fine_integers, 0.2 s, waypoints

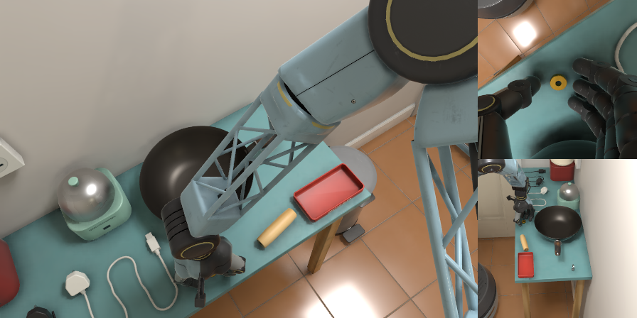R 410 362 24, 0 1 -100, 9 100 1, 44, tips 0 -35 175, 30 28 178, 0 32 178, -30 28 178. Base. Camera 189 244 894, 50 5 -86, -3 -100 -7
41044,36177,2357,-1348,-31385,-191,4422,0,-3542,17538,3034,2783,17792,0,3210,17767,-3035,2778,17785,0,0,0

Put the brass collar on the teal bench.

41047,36176,2344,-1347,-31386,-198,4094,0,-3471,17540,3034,2887,17773,0,2983,17777,-3034,2900,17767,1,0,0
